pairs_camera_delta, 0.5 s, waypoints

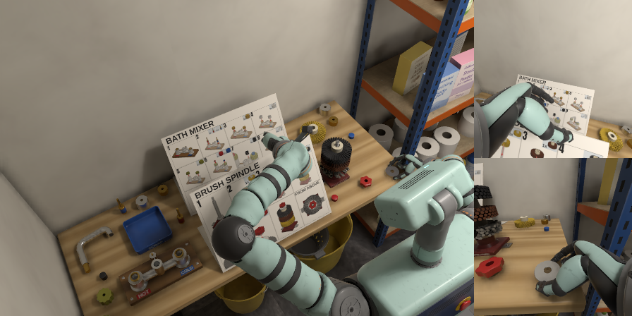R 559 48 1608, -67 53 52, -13 -78 62, 27, tips 14 13 105, 13 68 106, 5 37 53. L 126 -57 1306, 38 -12 92, 90 30 -33, 41, tips 12 -3 105, 13 -76 106, 5 -36 63. Base. Camera 1347, -9 -62 -78

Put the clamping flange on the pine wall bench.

R: position x=+0 y=-8 z=-8 rotation rx=-0.1 ry=+0.1 rz=+0.0 grip=+15 thumb thumb_x=-2 thumb_y=-11 thumb_z=+0 index index_x=-1 index_y=+10 index_z=+0 middle middle_x=+0 middle_y=+0 middle_z=+5 | L: position x=+0 y=-1 z=+0 grip=+1 thumb thumb_x=+0 thumb_y=+1 thumb_z=+0 index index_x=+0 index_y=+0 index_z=+0 middle middle_x=+0 middle_y=+0 middle_z=+0 | base forward=+0 left=+0 turn_left=+0.0
